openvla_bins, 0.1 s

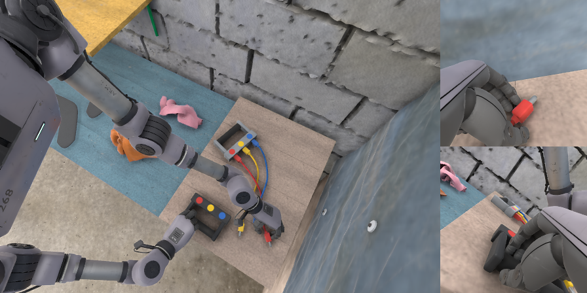R -114 261 860, 25 4 97, 50 -86 -9, 21, tips 15 29 125, 22 65 126, 5 65 126, -11 40 66, -27 38 59. L 163 305 847, 1 72 69, -97 -16 18, 32, tips 15 -24 124, 23 -71 125, 5 -70 125, -11 -40 66, -27 -38 60. Base. Camera 917, -2 -41 -91

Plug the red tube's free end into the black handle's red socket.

128 128 128 128 128 128 16 128 129 128 128 128 128 128 128 128 128 128 127 128 128 127 128 128 128 128 128 128 35 128 126 128 128 131 128 128 131 128 128 128 128 128 128 128 128 128 128
